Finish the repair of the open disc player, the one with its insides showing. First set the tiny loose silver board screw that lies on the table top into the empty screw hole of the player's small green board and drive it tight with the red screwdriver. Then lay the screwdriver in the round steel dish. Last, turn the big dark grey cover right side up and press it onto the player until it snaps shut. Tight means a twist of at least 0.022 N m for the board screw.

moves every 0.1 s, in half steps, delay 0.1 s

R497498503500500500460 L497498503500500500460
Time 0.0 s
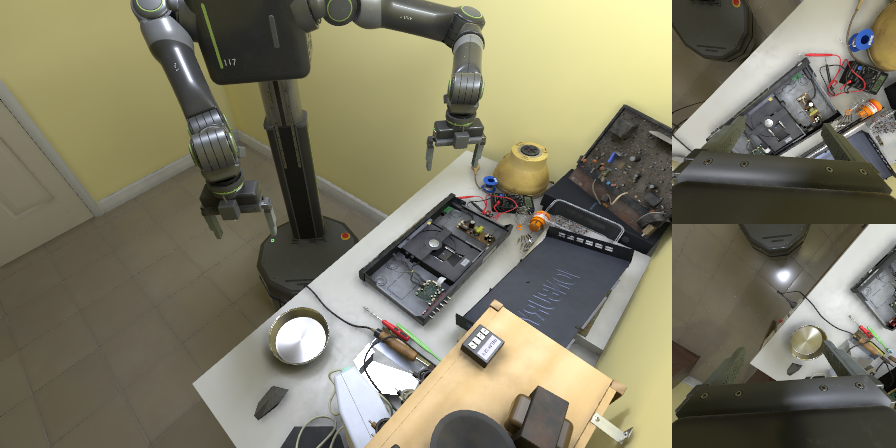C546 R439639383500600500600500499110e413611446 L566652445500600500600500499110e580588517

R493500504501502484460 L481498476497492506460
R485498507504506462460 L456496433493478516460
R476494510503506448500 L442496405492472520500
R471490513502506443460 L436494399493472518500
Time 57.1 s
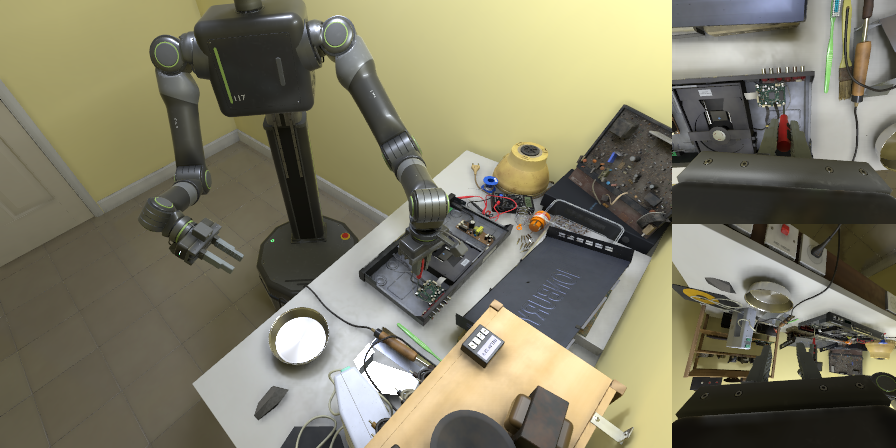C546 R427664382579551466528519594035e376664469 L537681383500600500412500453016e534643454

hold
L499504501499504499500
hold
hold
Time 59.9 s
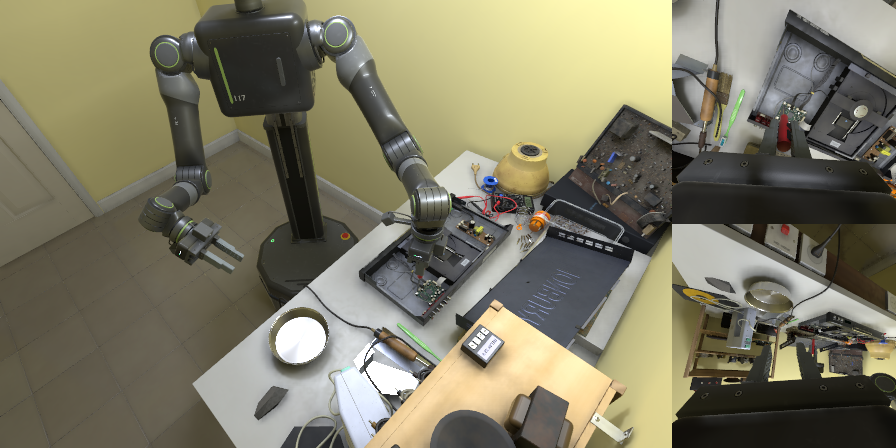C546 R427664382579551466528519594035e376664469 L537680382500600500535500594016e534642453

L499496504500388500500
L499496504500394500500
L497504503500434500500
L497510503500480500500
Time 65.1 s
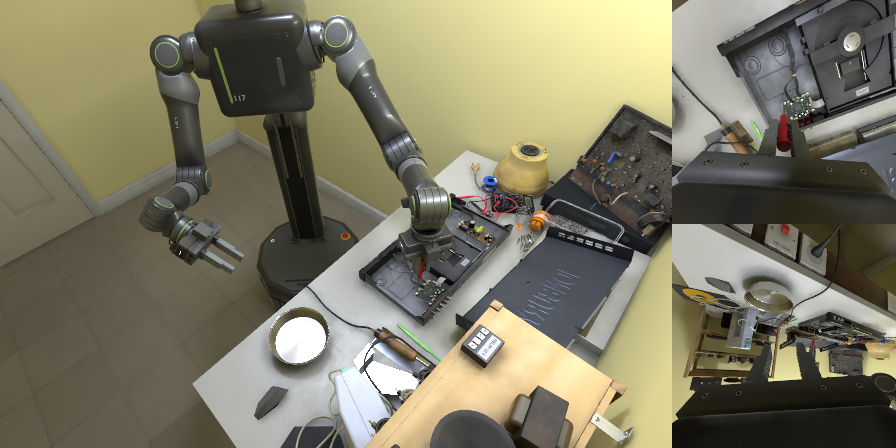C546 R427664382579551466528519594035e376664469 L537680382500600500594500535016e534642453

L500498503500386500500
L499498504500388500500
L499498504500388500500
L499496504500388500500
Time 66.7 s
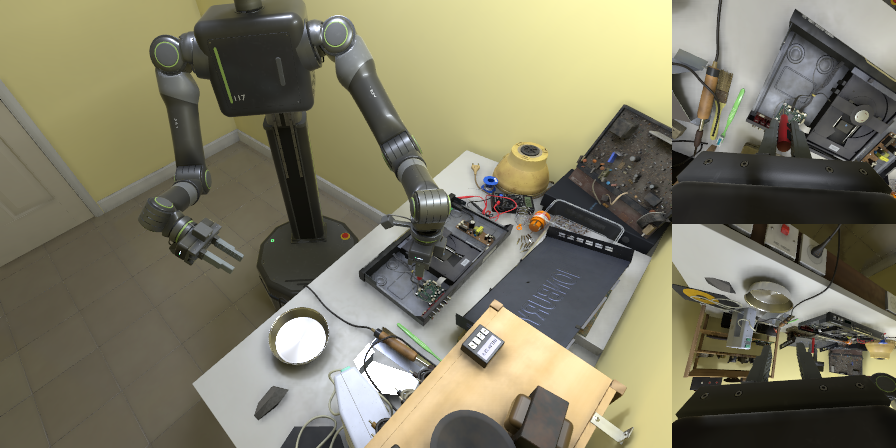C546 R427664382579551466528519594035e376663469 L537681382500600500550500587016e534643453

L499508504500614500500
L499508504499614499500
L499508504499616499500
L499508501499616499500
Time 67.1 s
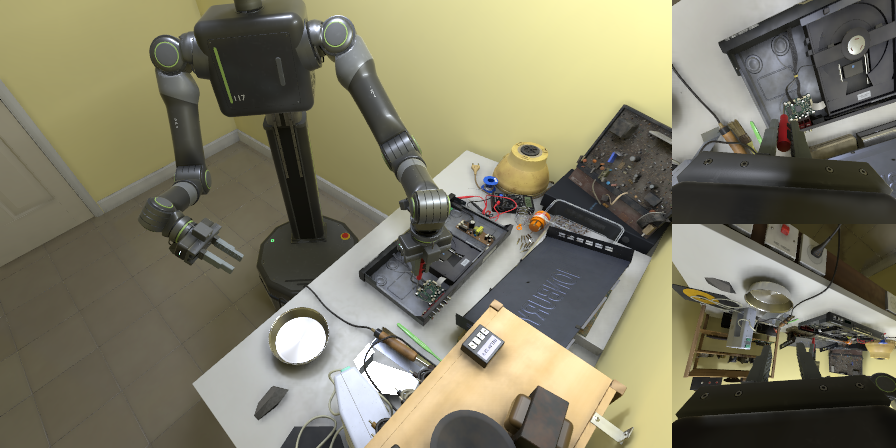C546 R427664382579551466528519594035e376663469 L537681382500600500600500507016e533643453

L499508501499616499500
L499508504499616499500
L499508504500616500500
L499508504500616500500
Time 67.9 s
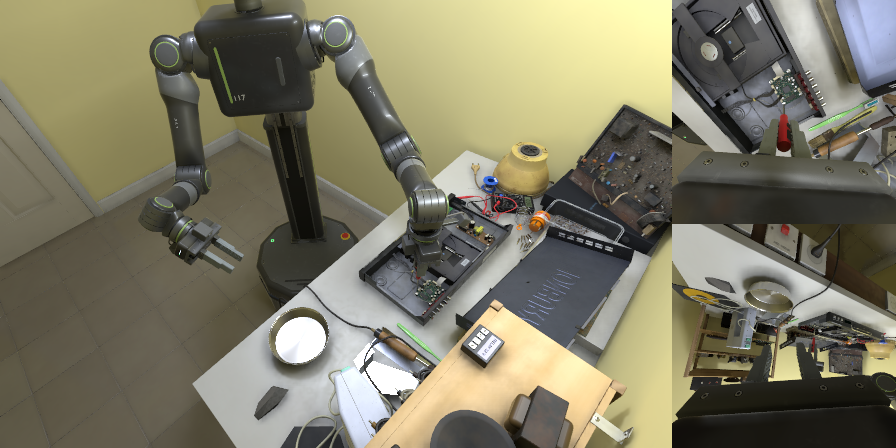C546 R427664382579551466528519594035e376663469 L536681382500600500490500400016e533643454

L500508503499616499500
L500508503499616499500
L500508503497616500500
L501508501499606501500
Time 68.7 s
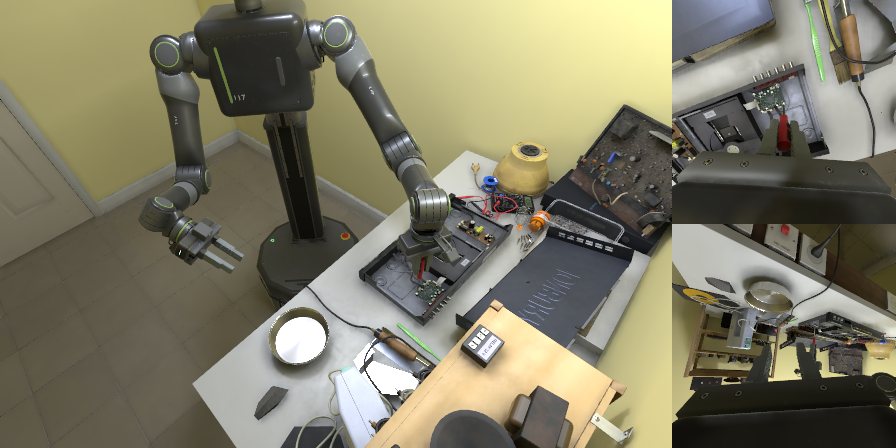C546 R427664382579551466528519594035e376663469 L537681383500600501405500470016e534643454

L499500501
L499492501499500499500
L497490503499486499500
L497490503500466500500
L497494503500432500500
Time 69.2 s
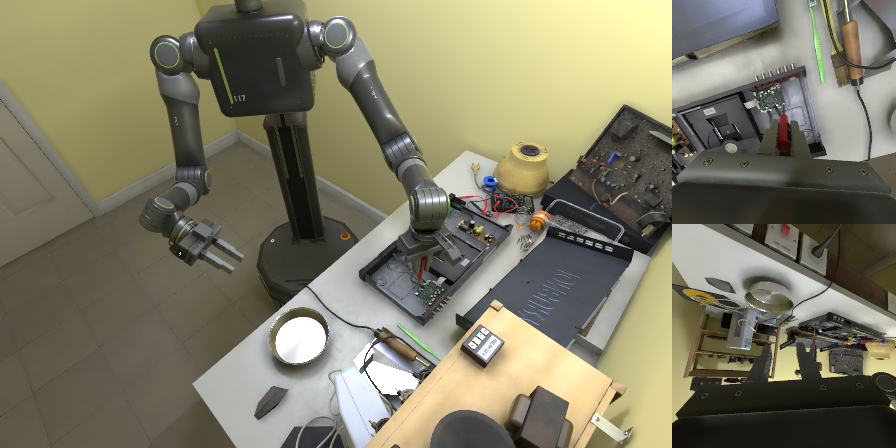C546 R427664382579551466528519594035e376664469 L537681382500600500408500462016e534643454

L497496503500402500500
L496498501500390500500
L497498500500388500500
L497498500500388500500
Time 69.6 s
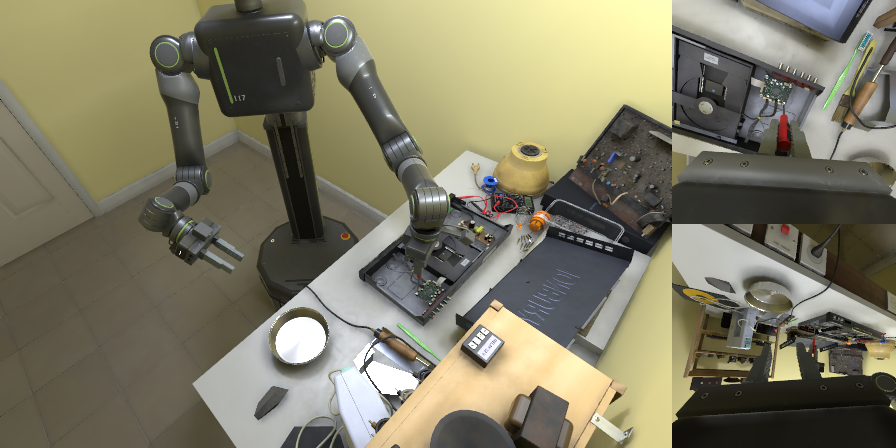C546 R427664382579551466528519594035e376664469 L537680382500600500457500410016e534643454

L497496503500388500500
L497496503500388500500
L499498501500388500500
L500498500500388500500
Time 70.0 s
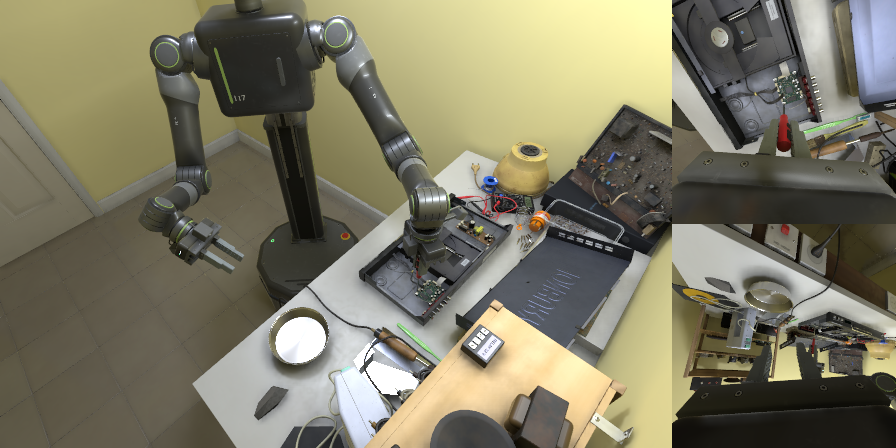C546 R427664382579551466528519594035e376664469 L537680382500600500550500413016e534643454

L500498500500388500500
L499498501501388499500
L499496501501388499500
L499496501500388500500
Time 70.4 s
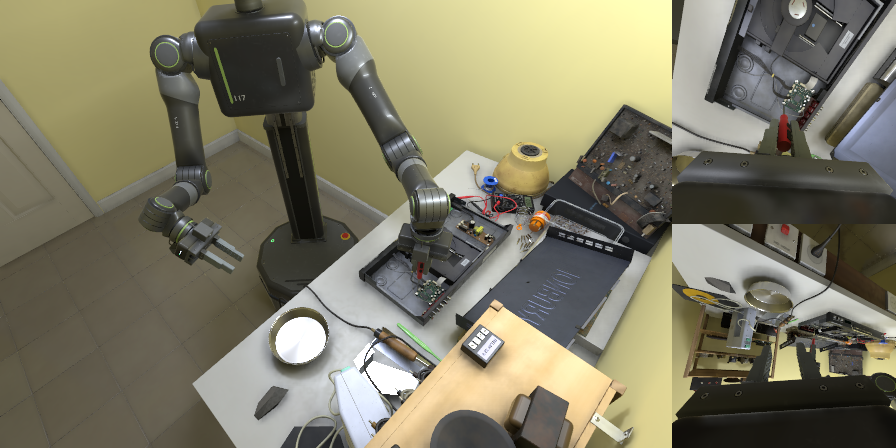C546 R427664382579551466528519594035e376664469 L537680382500600500598500481016e533642453

L500498503500386500500
L500498503500386500500
L500498503500388500500
L499498504500388500500
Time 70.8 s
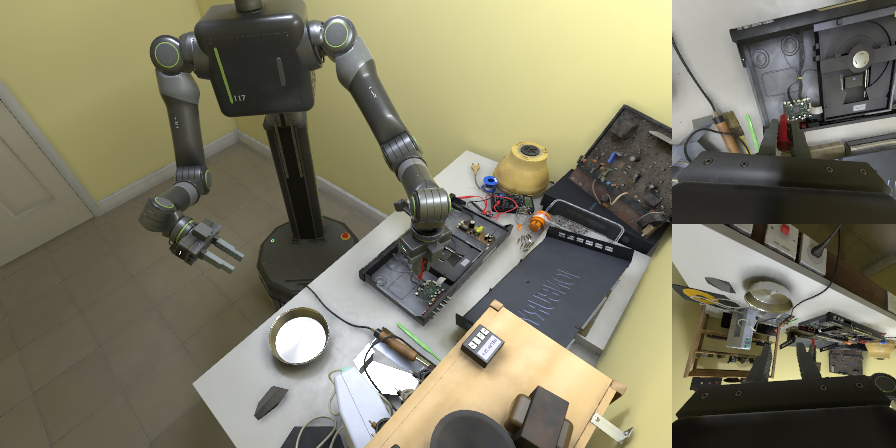C546 R427664382579551466528519594035e376664469 L537680382500600500584500554016e534642453

L499498504500388500500
L499498504499388499500
L500496503499386499500
L499496504500386500500
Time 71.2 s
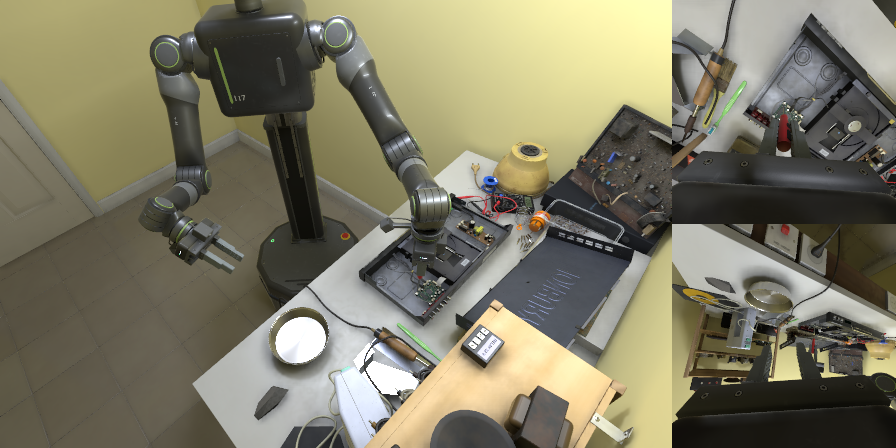C546 R427664382579551466528519594035e376664469 L537680382500600500503500600016e534643454

L499498504500396500500
L497506503500436500500
L497512503
L499508501500508500500
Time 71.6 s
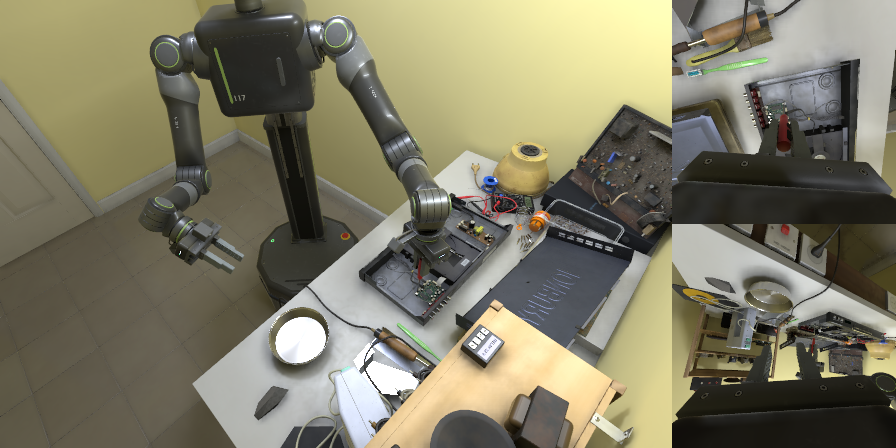C546 R427664382579551466528519594035e376664469 L537681382500600500454500589016e534643454

L499508501500528500500
L499508501500564500500
L499508501500598500500
L499508501500612500500
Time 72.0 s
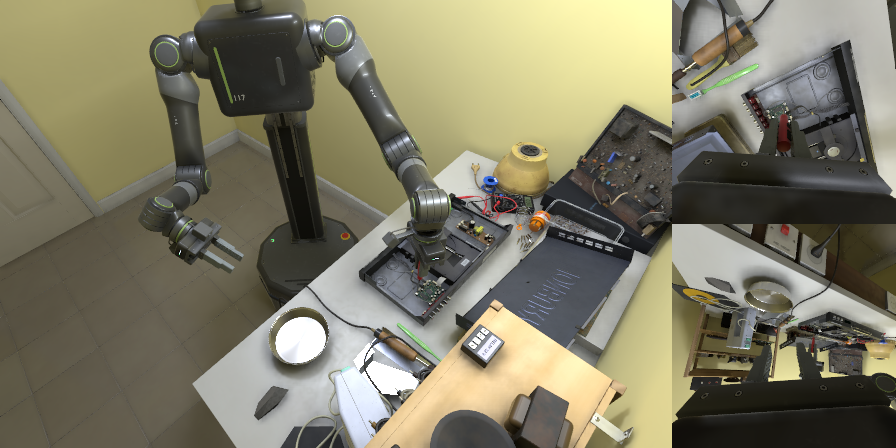C546 R427664382579551466528519594035e376663469 L537681382500600500498500600016e533643453

L499508501500616500500
L499508501500616500500
L499508501499616501500
L497508503499616501500
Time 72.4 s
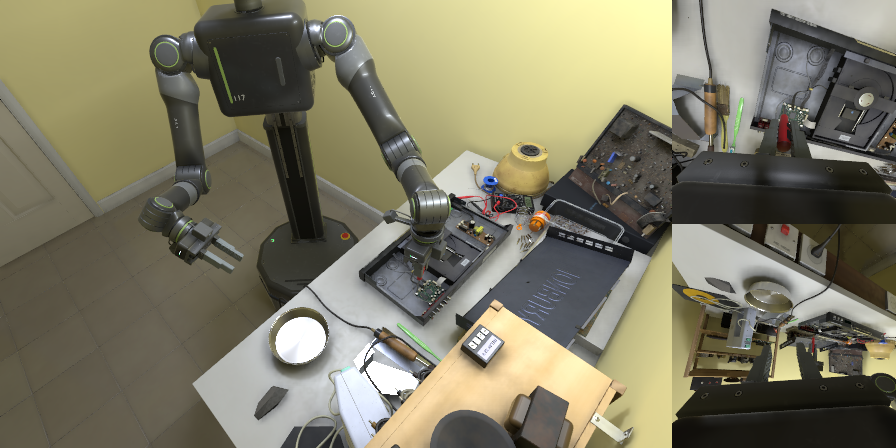C546 R427664382579551466528519594035e376663469 L537681382500600501575500566016e533642453

L497508503499614499500
L497508503499614499500
L500508503500616500500
L500508503499616501500
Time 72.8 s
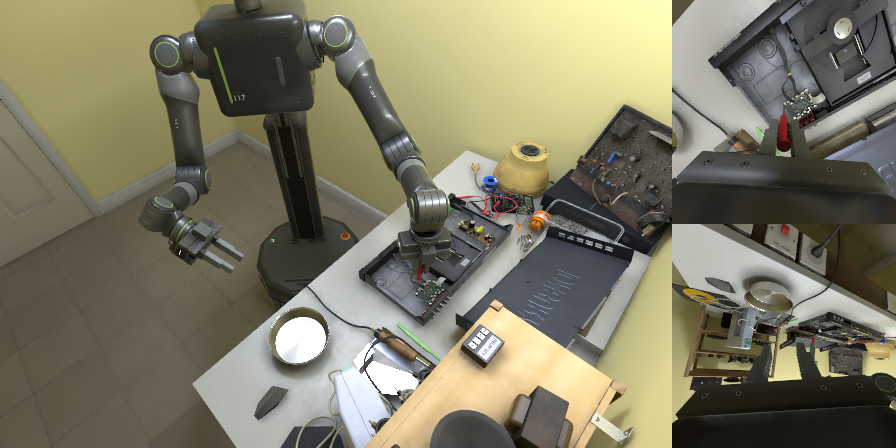C546 R427664382579551466528519594035e376663469 L537681382500600501599500485016e533642453

L499508504497616500500
L499508504499616499500
L499508504499616499500
L500508503499616499500
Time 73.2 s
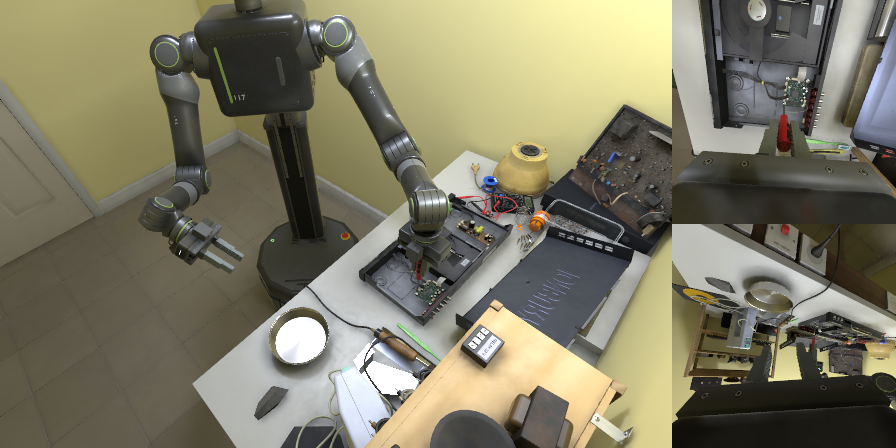C546 R427664382579551466528519594035e376663469 L536682382500600501561501421016e533643453

L500508503499616501500
L500508503499616501500
L500508503497614500500
L500508503497616500500
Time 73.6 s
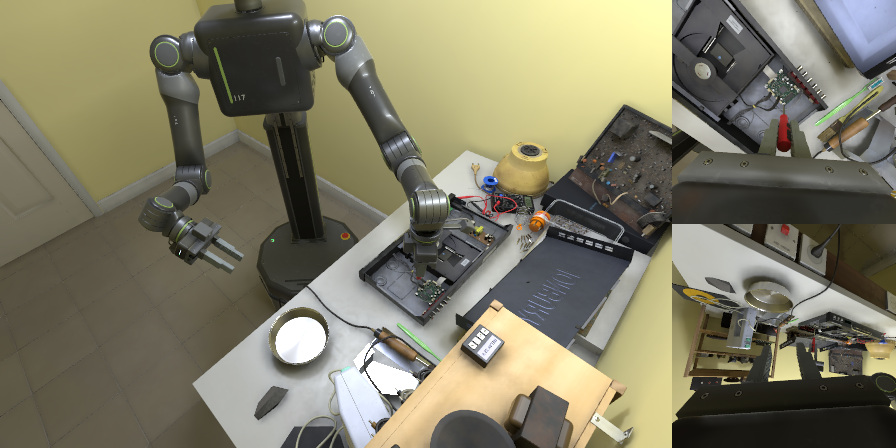C546 R427664382579551466528519594035e376663469 L537682382500600501469501405016e533643454

L500508503497616500500
L500510503497616500500
L500510503499608499500
L500508503500568500500
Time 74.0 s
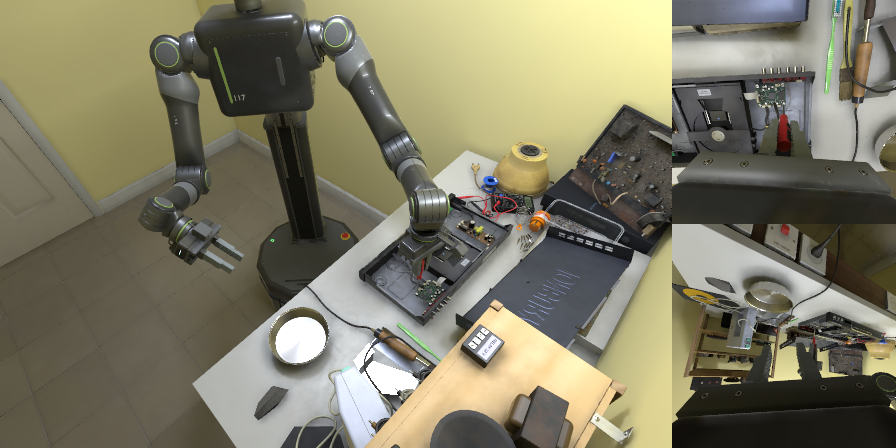C546 R427664382579551466528519594035e376663469 L537682383500600500408500460016e533643454

L500508503499524501500
hold
hold
L499500501500502500500
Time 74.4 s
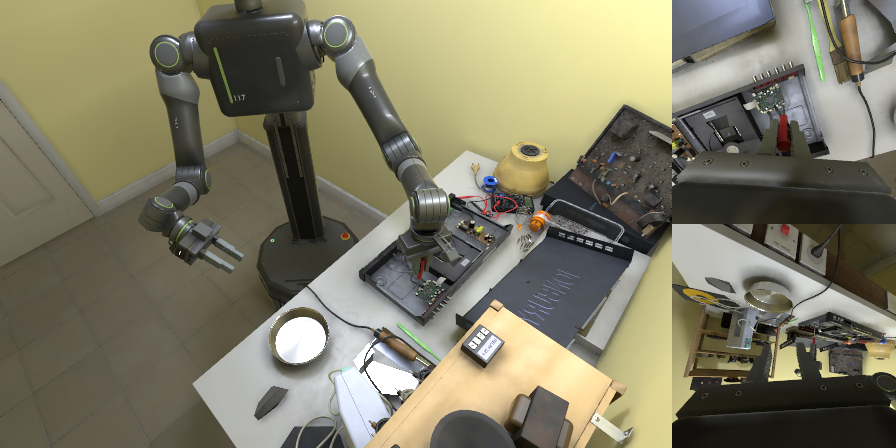C546 R427664382579551466528519594035e376663469 L537682383500600500405500470016e534643454

L499492501500500500500
L499490501500486500500
L497492503500466500500
L497494503499436499500
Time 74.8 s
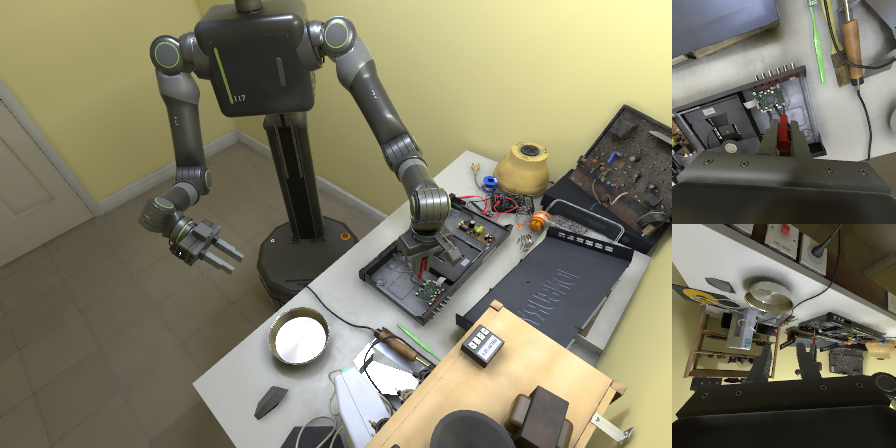C546 R427664382579551466528519594035e376664469 L537681382500600500409500458016e534643454

L497496503499410499500
L497498503500400500500
L497498500500398500500
L497496500500398500500
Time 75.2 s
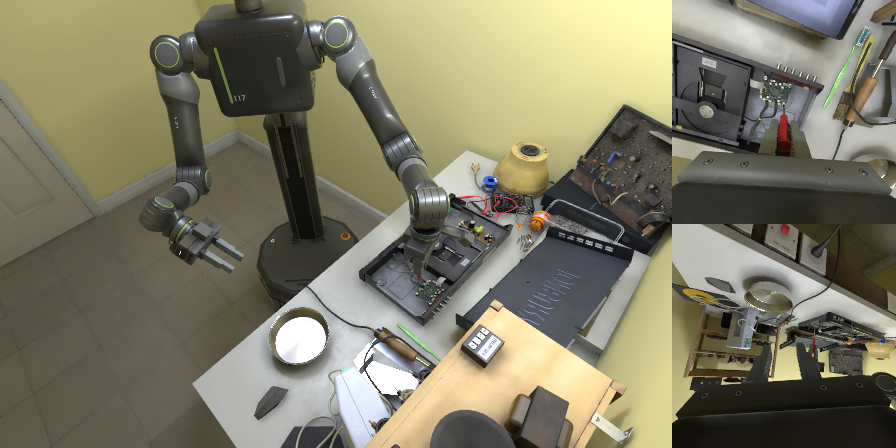C546 R427664382579551466528519594035e376664469 L537681382500600500461500408016e534643454

L497496500500396500500
L499498501500396500500
L499498501500396500500
L499498501500396500500
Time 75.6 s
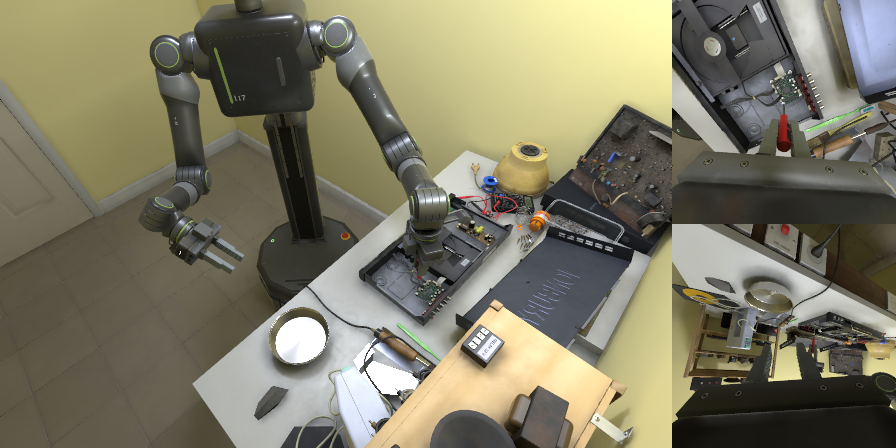C546 R427664382579551466528519594035e376664469 L537681382500600500538500408016e534643454

L499496501500398500500
L499496501500398500500
L499498501500396500500
L499498501500396500500
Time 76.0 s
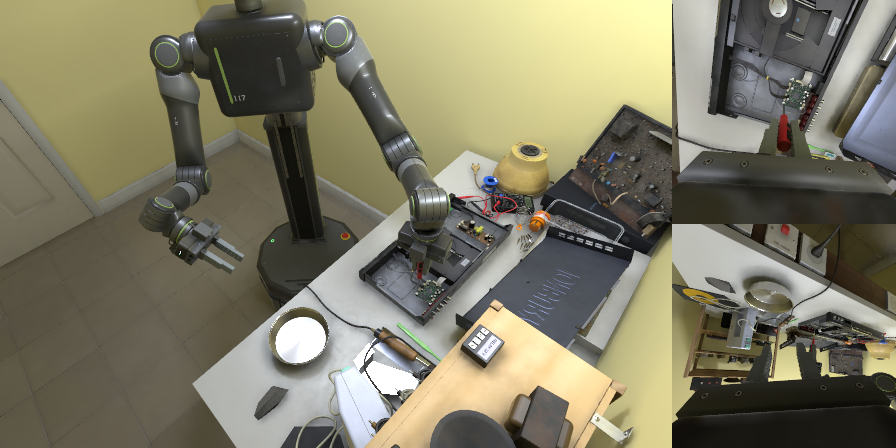C546 R427664382579551466528519594035e376664469 L537680382500600500588500453016e534643454

L500498503500396500500
L500498503500396500500
L500498503500404500500
L497504503500440500500
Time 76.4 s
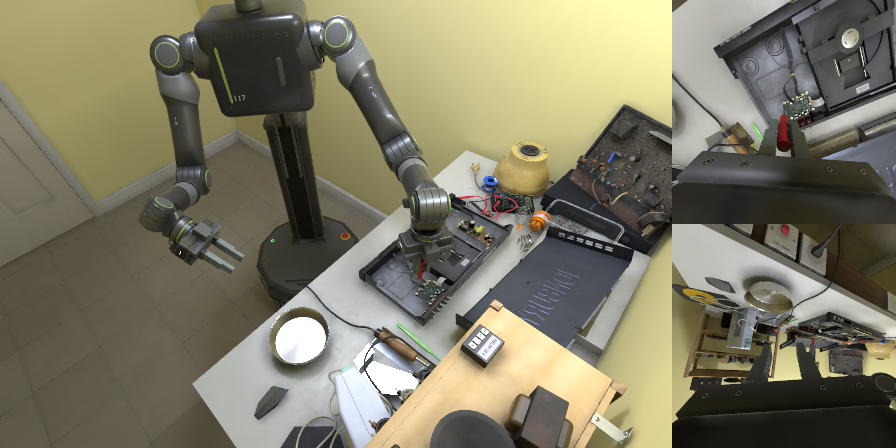C546 R427664382579551466528519594035e376664469 L537681382500600500595500530016e534643453

L497512503500482500500
L499512504500510500500
L499508504500528500500
L499510501500560500500
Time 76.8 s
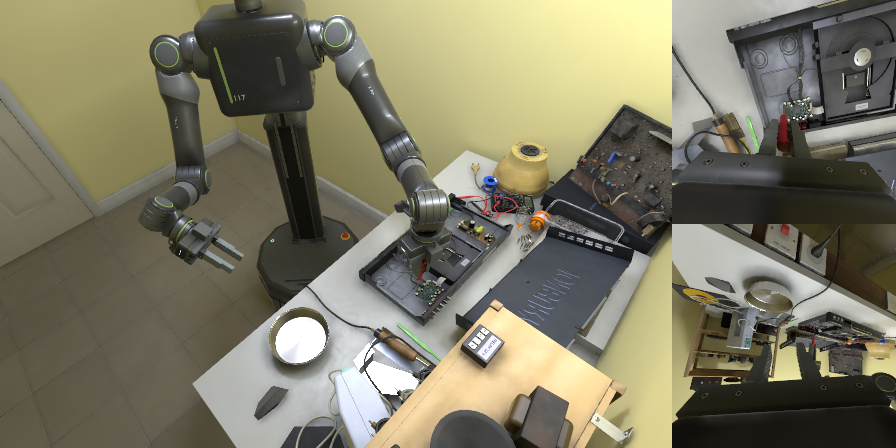C546 R427664382579551466528519594035e376663469 L537682382500600500592500540016e533643453

L499510501500590500500
L497510503500604500500
L499510504500606500500
L499510504500606500500
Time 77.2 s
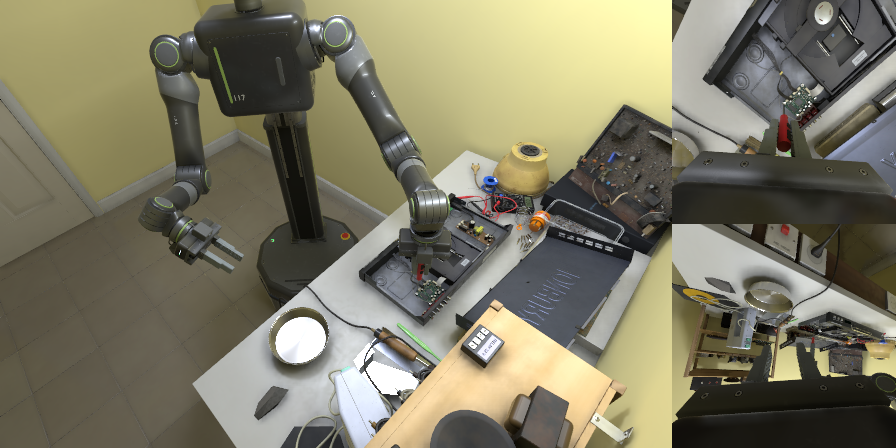C546 R427664382579551466528519594035e376663469 L537682382500600500597500475016e533643453

L499510504500606500500
L499510504500608500500
L499510504500608500500
L500510506500606500500
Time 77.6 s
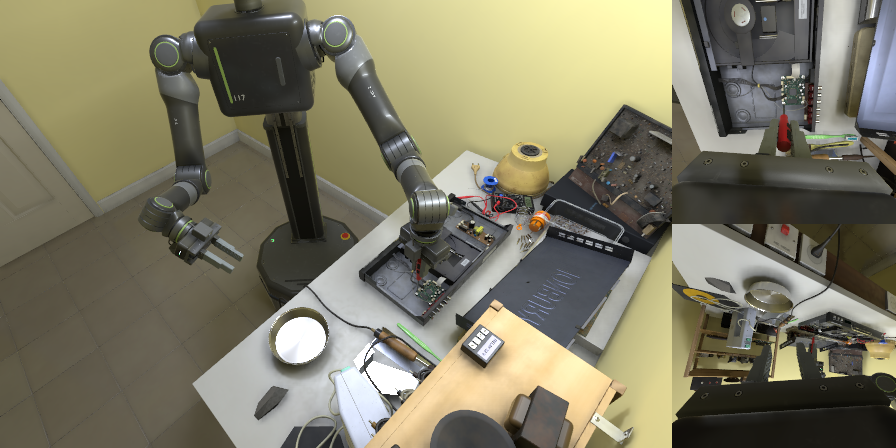C546 R427664382579551466528519594035e376663469 L536682382500600500549500413016e533643453

L500510506500606500500
L500510506500608500500
L500510506500608500500
L500510506500606500500
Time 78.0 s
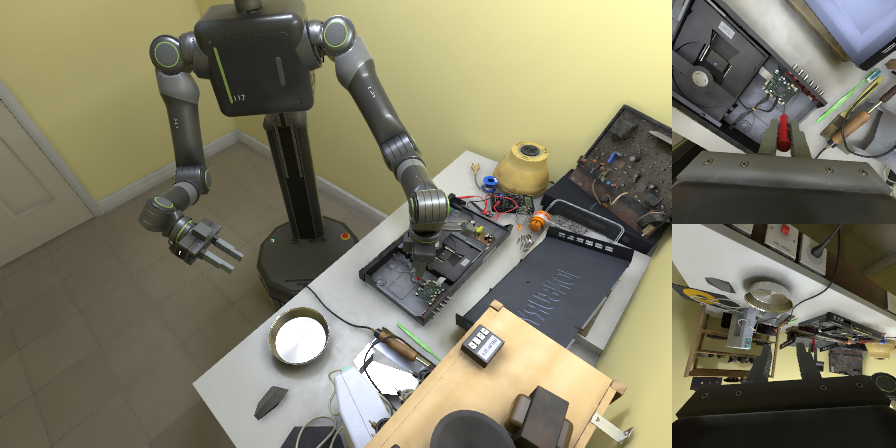C546 R427664382579551466528519594035e376663469 L536682382500600500471500404016e533643453

L500510506500606500500
L501510504500606500500
L501510504500600500500
L501510504500564500500
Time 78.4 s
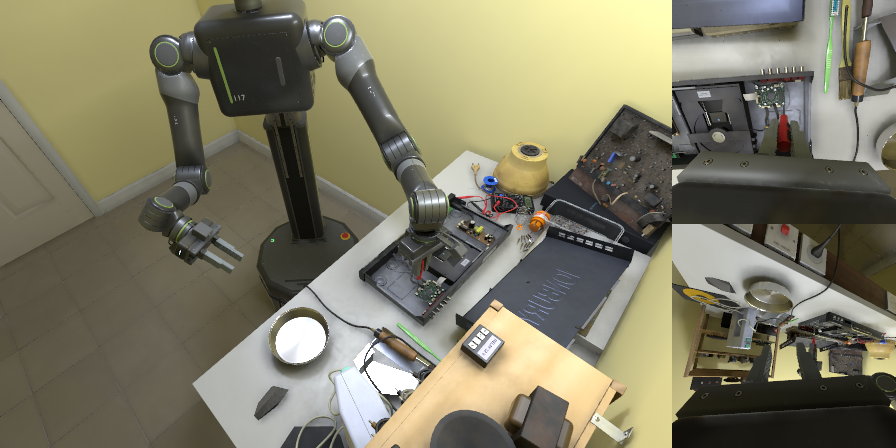C546 R427664382579551466528519594035e376663469 L537682382500600500408500461016e533643454

hold
hold
hold
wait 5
L500482503
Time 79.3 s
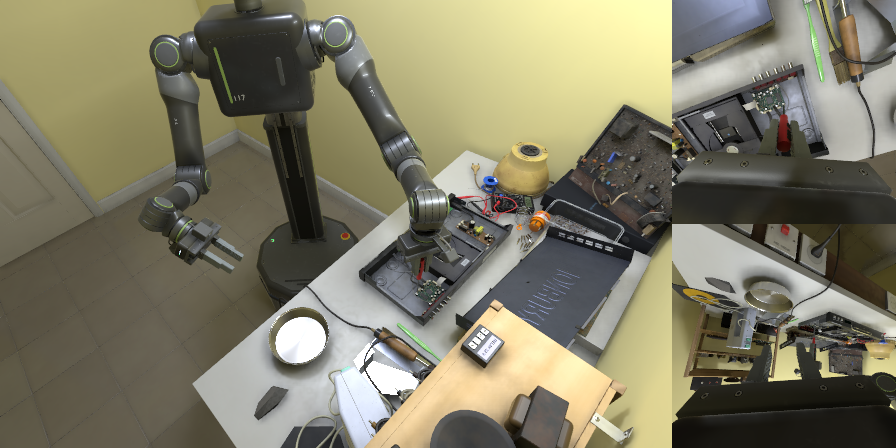C546 R427664382579551466528519594035e376663469 L537682382500600500405500470016e533643454

L500454503499500501500
L493440499497488503500
L483446497497470506500
L470458488493446513500
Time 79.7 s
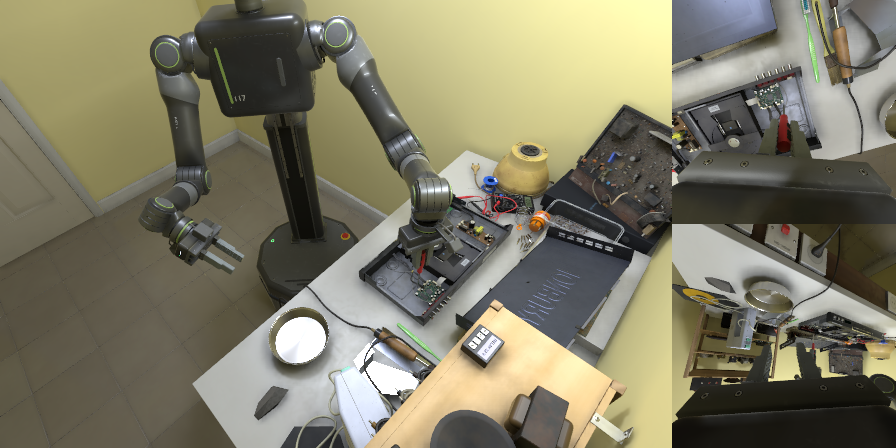C546 R427664382579551466528519594035e376664469 L536673382498600499407498463016e535641453

L459470479490424519500
L452484478493410524500
L446492478496404530500
L443496478501402534500
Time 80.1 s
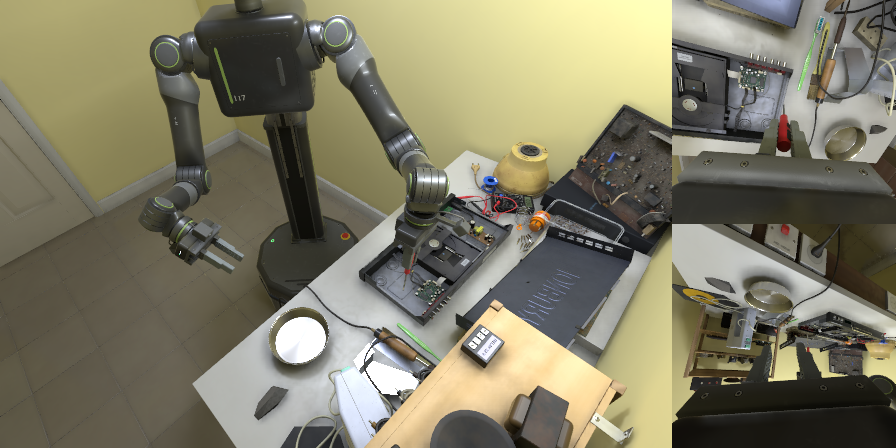C546 R427664382579551466528519594035e376664469 L525668376484598487454482413016e535640452

L442500480505404538500
L442502483509406542500
L442506485512408545500
L442508488518410548500
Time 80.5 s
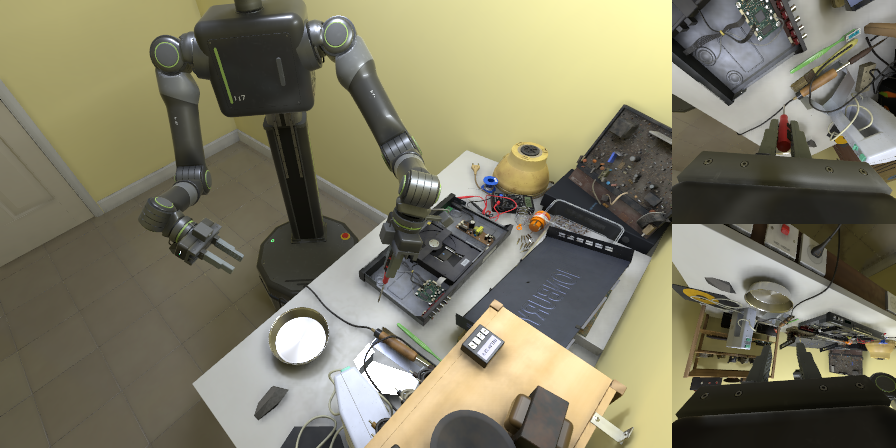C546 R427664382579551466528519594035e376664469 L514668372470593477520483404016e533643453

L443508487523412551500
L445508488526414553500
L445510491531416555500
L449508492535420556500
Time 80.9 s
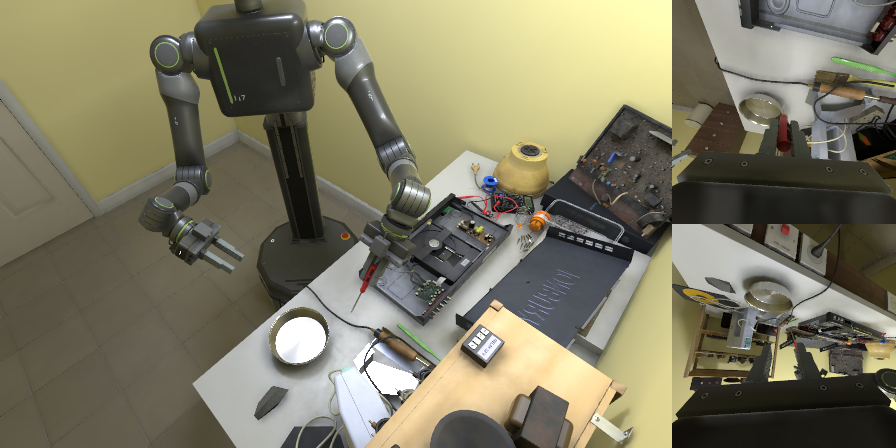C546 R427664382579551466528519594035e376664469 L502671369454582467576518438016e530647457

L449508492536422557500
L453510494541424559500
L455512495542428560500
L457512495545430560500
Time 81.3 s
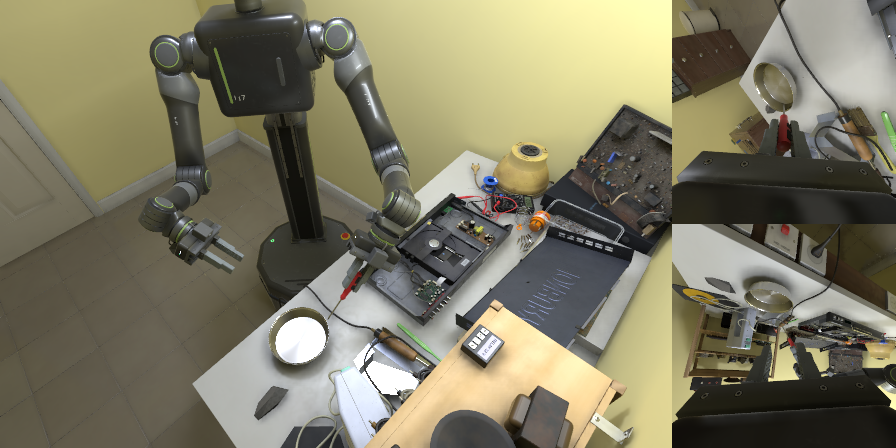C546 R427664382579551466528519594035e376664469 L490674366441568457573568507016e525654462

L459512496548432563500
L462512496549434564500
L463516498552436564500
L466516498555440564500
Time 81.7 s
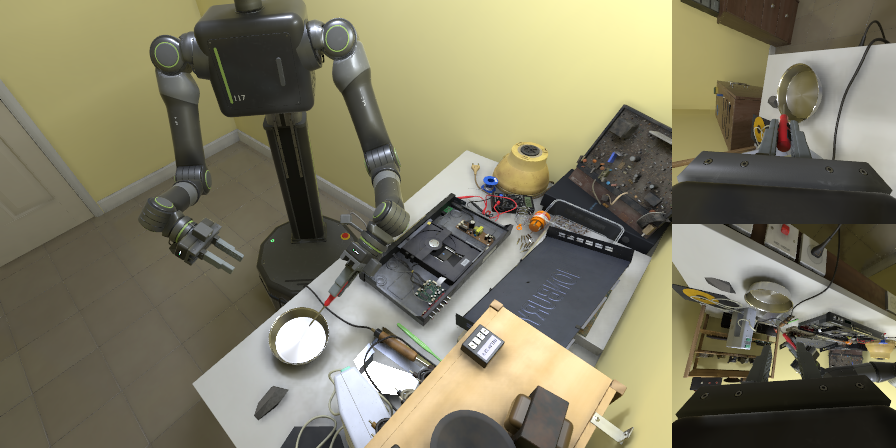C546 R427664382579551466528519594035e376664469 L483677365435556449526579555016e522658465

L466516498553442566500
L466516498555444567500
L467520499558446567500
L469520501558448567500
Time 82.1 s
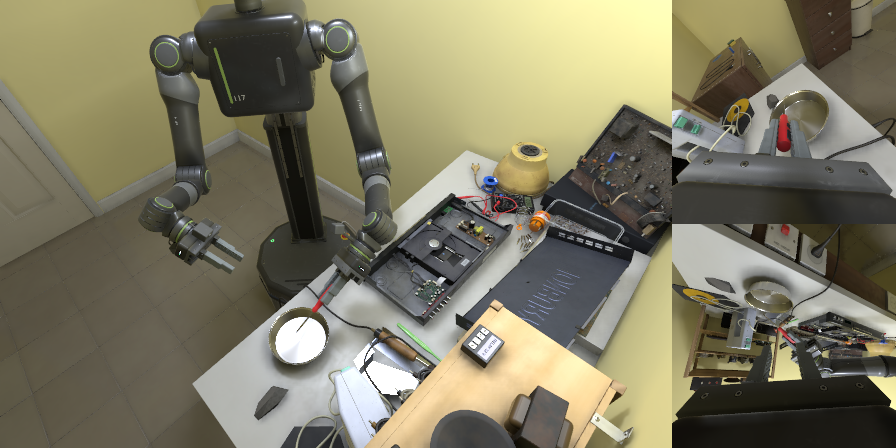C546 R427664382579551466528519594035e376664469 L475681364433545441461545580016e516662469

L470520502553452563500
L482512502533470540500
hold
L500498503501498501500
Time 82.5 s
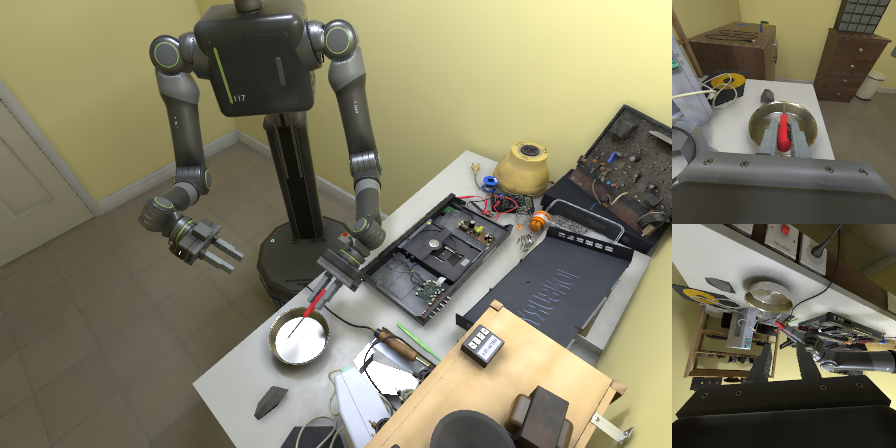C546 R427664382579551466528519594035e376664469 L470685364434540436430500571016e510665473

hold
hold
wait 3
L501498501
hold
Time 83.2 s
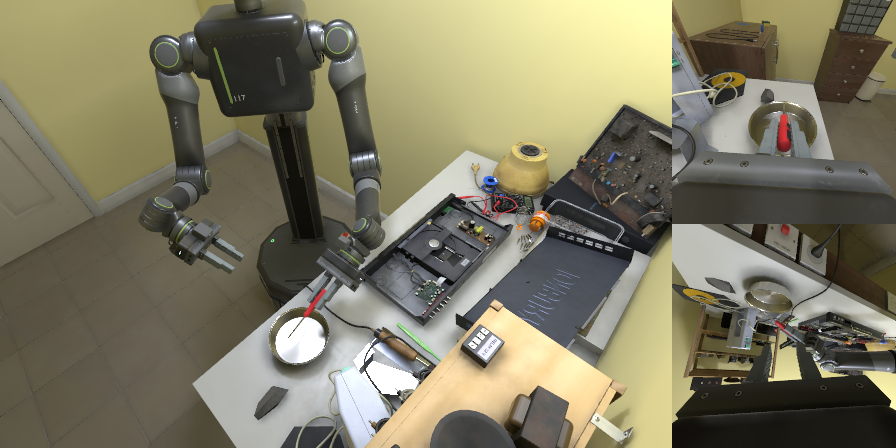C546 R427664382579551466528519594035e376664469 L471685364435540436430500571016e510665473

hold
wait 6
L494516497
L490536493
L486546492
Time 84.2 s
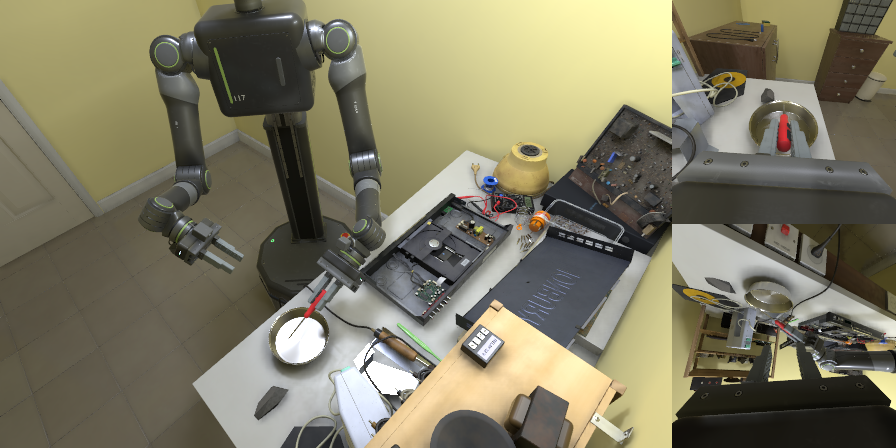C546 R427664382579551466528519594035e376664469 L470688363435540436430500571016e509665472

L486542492
L489534495
L494526497
L496518499
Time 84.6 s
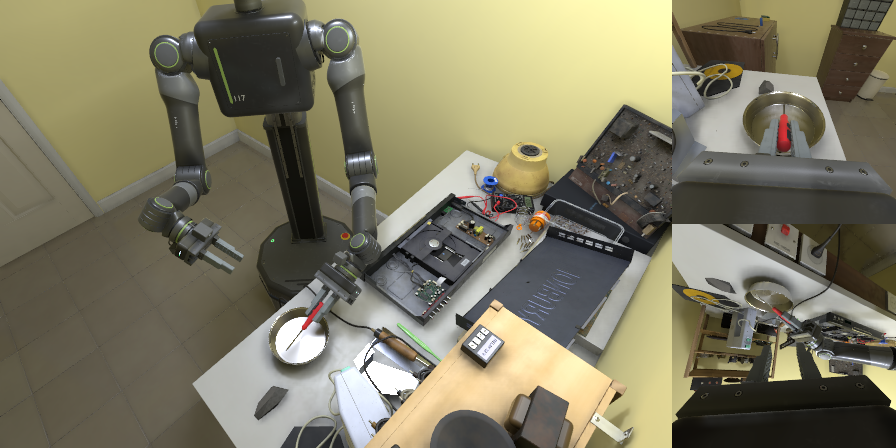C546 R427664382579551466528519594035e376664469 L467697361435540436430500571016e506664469

L497514500
L499510501
L499506501503500497514
hold
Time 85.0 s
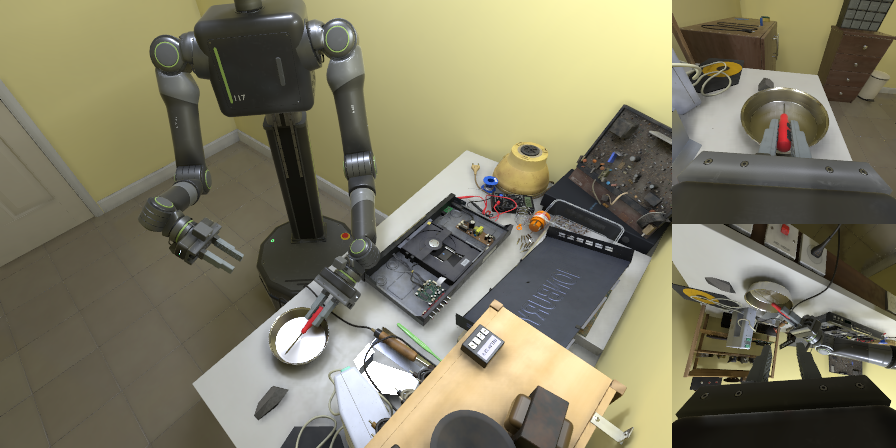C546 R427664382579551466528519594035e376664469 L467699361434538435430500571016e505663468

hold
hold
L500500503
hold
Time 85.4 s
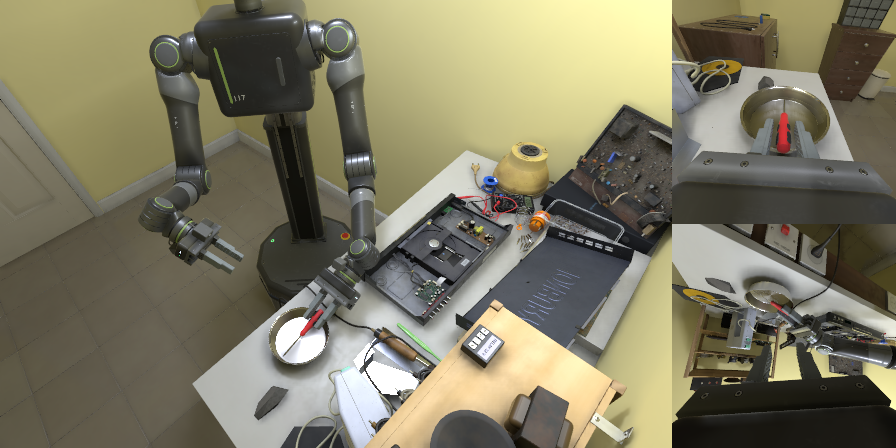C546 R427664382579551466528519594035e376664469 L467700360435540436430500571030e505663468

hold
hold
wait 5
L517486520
L536476538499502499505
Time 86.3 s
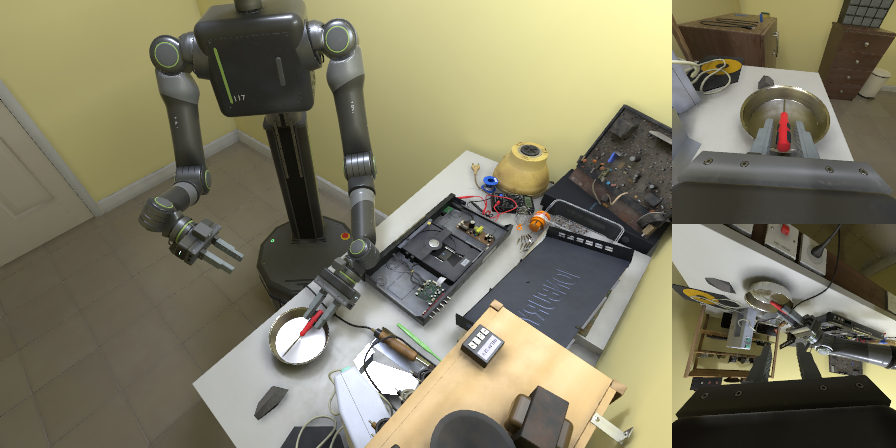C546 R427664382579551466528519594035e376664469 L467699360435540436430500571030e505663468

L544470537491504492500
L541468526484510482500
L540466508473518465500
L538466492461524451500
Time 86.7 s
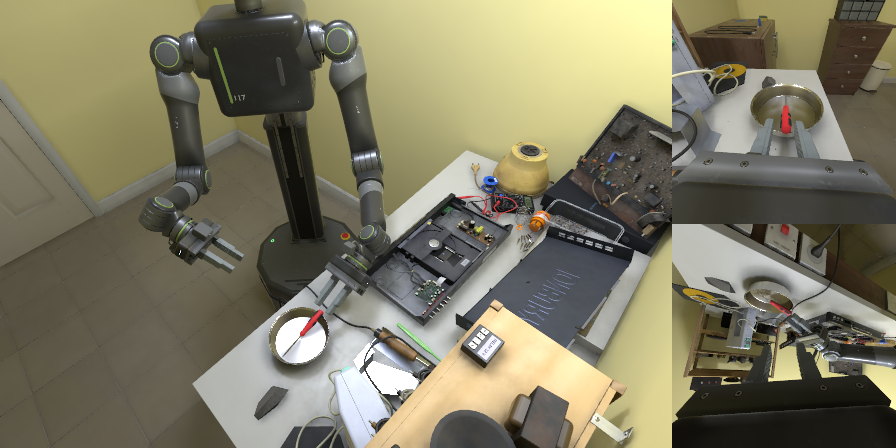C546 R427664382579551466528519594035e376664469 L476694367435541436433510573030e512666476

L535466484451530439500
L534468480448534430500
L532470478448534427500
L534472477451534427500
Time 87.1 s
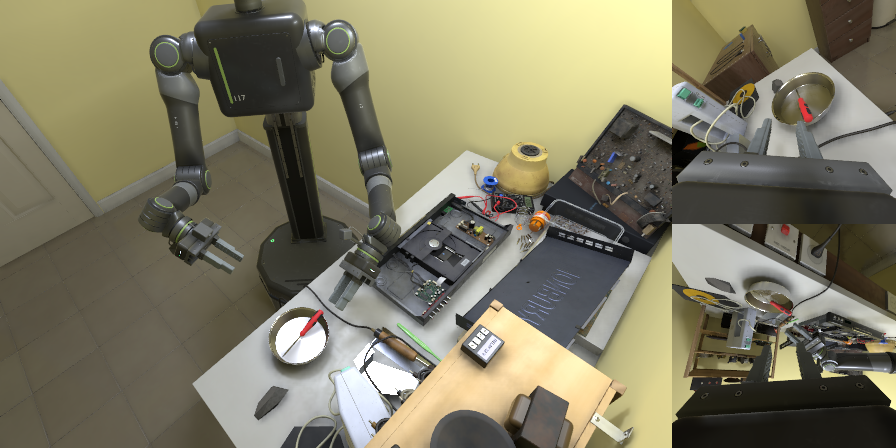C546 R427664382579551466528519594035e376664469 L485686363442548434473565571035e518663473

L534476477452534426500
L531478477452534423500
L532480478456534422500
L532482478458532420500
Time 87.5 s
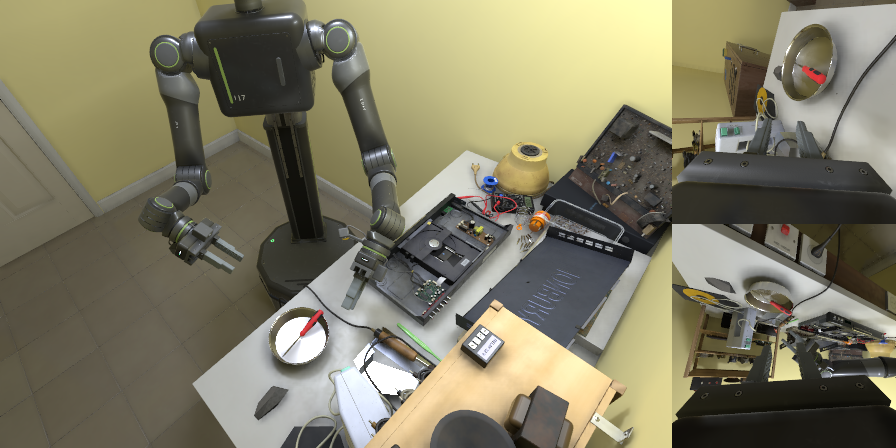C546 R427664382579551466528519594035e376664469 L492682359452553430526585546035e520661470

L532482478461532420500
L532484481465534419500
L535486481468534416500
L536488482472534414500
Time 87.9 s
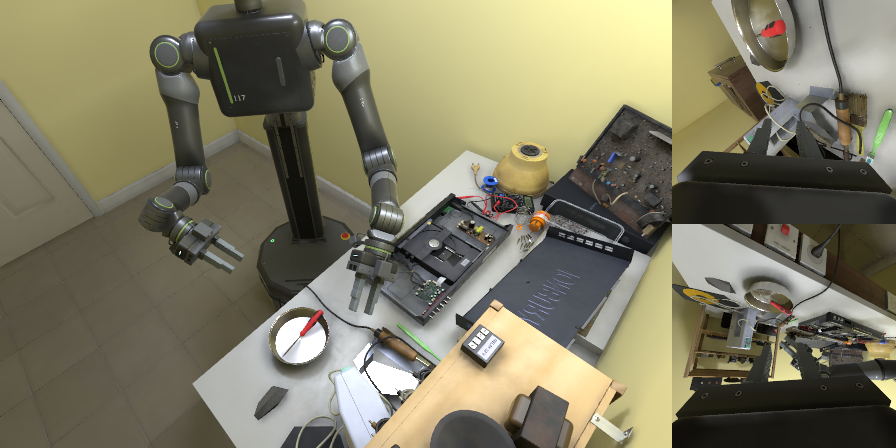C546 R427664382579551466528519594035e376664469 L499678354468556424580559509035e520660468

L537488485476534413500
L538488487479532413500
L539490488483532414500
L542492488487532413500
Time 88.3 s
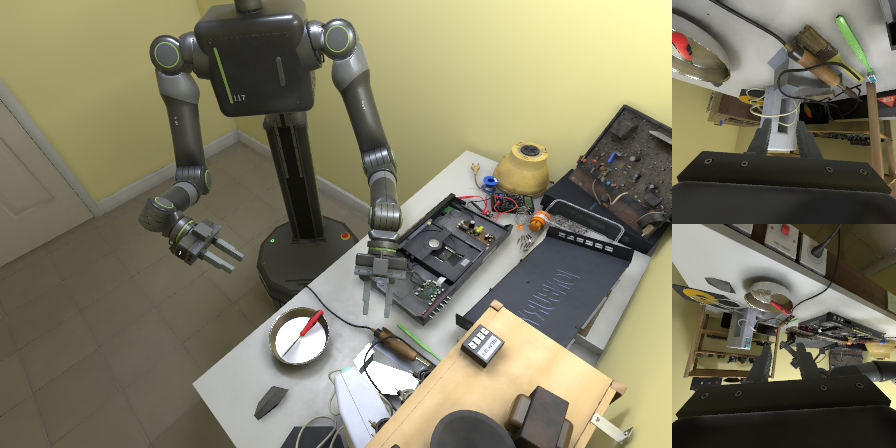C546 R427664382579551466528519594035e376664469 L508676350485557419598496479035e519659466

L545494491493532410500
L545496494497532408500
L548496496501532409500
L551496499506532411500
